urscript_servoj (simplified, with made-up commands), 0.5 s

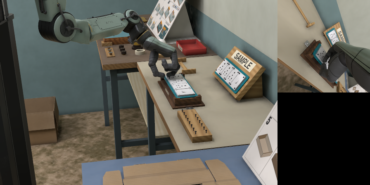R joints -54 2 86 -43 -75 38, 453 266 44, 11 -42 -90, 97 24 1, 0, tips 22 43 129, 25 67 129, 8 52 89, -14 49 80. Torso joints 794. Base. Camera 527 -1388 619, -10 93 -36, 99 9 -4
servoj([-0.9348, 0.0379, 1.5090, -0.7465, -1.3074, 0.6589])
rq_move(255)
set_thumb([0.022, 0.043, 0.129])
set_index([0.025, 0.067, 0.129])
set_middle([0.008, 0.052, 0.089])
set_ring([-0.014, 0.049, 0.080])
set_torso([0.794])
set_base([0.000, 0.000, 0.0000])

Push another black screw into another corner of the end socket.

servoj([-0.8346, -0.0239, 1.6110, -0.7150, -1.2777, 0.5497])
set_index([0.024, 0.071, 0.132])
set_middle([0.008, 0.052, 0.088])
set_base([0.000, 0.000, -0.0001])
